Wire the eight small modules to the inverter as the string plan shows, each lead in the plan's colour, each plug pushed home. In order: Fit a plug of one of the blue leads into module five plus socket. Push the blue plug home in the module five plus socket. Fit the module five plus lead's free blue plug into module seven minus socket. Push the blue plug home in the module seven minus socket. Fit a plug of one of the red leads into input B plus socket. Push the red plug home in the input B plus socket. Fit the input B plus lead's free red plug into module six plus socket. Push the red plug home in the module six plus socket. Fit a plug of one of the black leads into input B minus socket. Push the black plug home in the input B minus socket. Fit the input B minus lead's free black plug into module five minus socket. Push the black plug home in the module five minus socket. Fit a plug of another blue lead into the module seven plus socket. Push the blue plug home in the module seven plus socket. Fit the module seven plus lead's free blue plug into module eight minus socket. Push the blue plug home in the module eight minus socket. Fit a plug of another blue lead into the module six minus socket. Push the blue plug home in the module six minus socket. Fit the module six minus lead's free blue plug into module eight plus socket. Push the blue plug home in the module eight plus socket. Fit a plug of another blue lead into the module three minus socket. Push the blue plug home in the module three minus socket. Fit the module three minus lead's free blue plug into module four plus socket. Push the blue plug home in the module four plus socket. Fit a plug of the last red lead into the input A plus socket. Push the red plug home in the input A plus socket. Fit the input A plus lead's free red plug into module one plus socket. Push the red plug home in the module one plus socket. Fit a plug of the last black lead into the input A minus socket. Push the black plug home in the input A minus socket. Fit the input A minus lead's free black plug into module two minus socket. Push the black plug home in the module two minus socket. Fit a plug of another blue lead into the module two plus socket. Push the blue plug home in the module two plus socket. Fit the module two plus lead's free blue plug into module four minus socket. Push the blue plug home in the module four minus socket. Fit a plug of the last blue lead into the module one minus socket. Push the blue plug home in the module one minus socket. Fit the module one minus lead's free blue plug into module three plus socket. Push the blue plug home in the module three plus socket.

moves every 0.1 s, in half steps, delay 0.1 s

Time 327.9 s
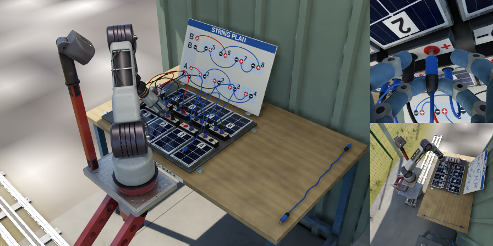C534 R457790698553582520466500594043t518471647i518530647m482514644r482486644e430659634

hold
hold
R500506500
R500510500
R502514501
R502516501
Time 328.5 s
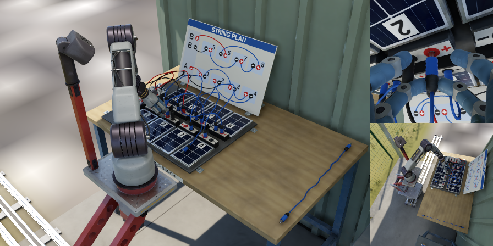C534 R457791698554582520465500594043t518471647i518530647m482514644r482486644e430659635

hold
R500508500
hold
hold
Rm500502499r500498499
